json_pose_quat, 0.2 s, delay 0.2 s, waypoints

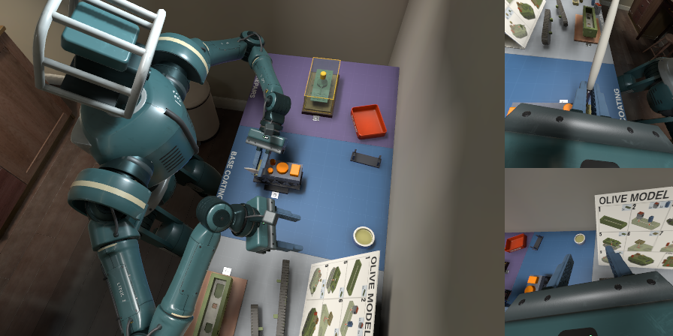R 458 -172 1070, 74 19 -64, 24 -97 -1, 60. L 306 42 923, -15 -82 -56, -98 18 0, 10. Base. Camera 499 -440 1849, -20 46 -87, 97 24 -9
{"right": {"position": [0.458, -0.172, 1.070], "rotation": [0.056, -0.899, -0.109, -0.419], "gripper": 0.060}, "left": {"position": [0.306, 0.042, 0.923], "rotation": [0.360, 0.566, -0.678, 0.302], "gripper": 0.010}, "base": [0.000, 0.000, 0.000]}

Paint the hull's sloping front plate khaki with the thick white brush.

{"right": {"rotation": [0.056, -0.901, -0.105, -0.417]}, "left": {"position": [0.310, 0.046, 0.922], "rotation": [0.356, 0.566, -0.677, 0.307], "gripper": 0.000}, "base": [0.001, -0.001, 0.000]}
